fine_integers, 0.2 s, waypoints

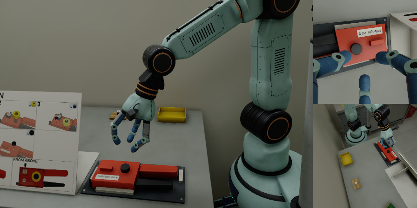R 397 172 140, 36 21 -91, 78 -60 17, 41, tips 0 -31 147, 23 13 147, -23 13 147. Camera 237 656 508, 13 -89 -44, -99 -13 -3
39739,17171,13982,-27154,-13906,-6626,4057,0,-3110,14673,2336,1325,14688,-2338,1329,14688

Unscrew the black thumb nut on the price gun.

39347,18243,12119,-27925,-14105,-4451,2634,0,-2610,14673,2234,1311,14601,-2236,1314,14601
